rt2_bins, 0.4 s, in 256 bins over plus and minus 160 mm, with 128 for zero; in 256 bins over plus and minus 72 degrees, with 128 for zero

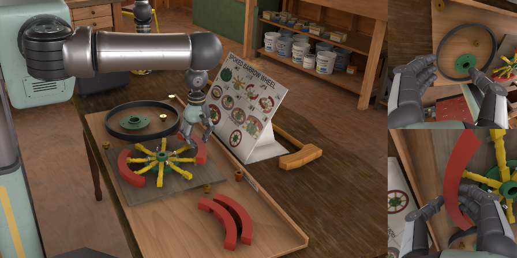R 513 -50 846, 2 -2 -100, -100 1 -2, 22, tips 0 -24 144, 23 19 146, 0 16 146, -23 20 146. L 476 410 957, -7 -23 -97, 6 -97 23, 64, tips 0 42 145, 23 -39 147, 0 -39 147, -23 -39 147. Base. Camera 20 -1168 1587, 34 80 -49, 92 -40 0

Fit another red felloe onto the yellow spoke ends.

0 128 128 125 128 128 128 240 128 128 128 128 128 128 128 128 128 128 128 128 128 128 128 128 128 128 125 128 128 128 128 128 128 128 128 128 128 128 128 128 128 128
